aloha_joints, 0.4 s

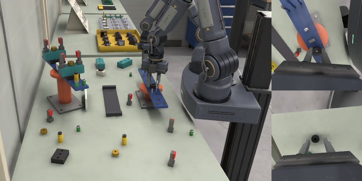R joints 22 30 -7 111 -27 32 -21, 385 -380 890, 0 0 -100, -26 96 0, 49. L joints -53 34 -29 128 -4 31 106, 315 73 950, 0 1 -100, -97 26 0, 29. Torso joints 576. Base. Camera 305 1297 1536, 7 -89 -45, -99 -10 4
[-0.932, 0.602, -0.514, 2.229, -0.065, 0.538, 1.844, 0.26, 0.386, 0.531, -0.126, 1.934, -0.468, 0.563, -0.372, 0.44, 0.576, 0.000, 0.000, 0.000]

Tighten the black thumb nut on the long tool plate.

[-0.784, 0.565, -0.341, 2.230, -0.246, 0.552, 1.358, 0.00, 0.387, 0.530, -0.126, 1.935, -0.468, 0.563, -0.372, 0.44, 0.576, 0.000, 0.000, 0.000]
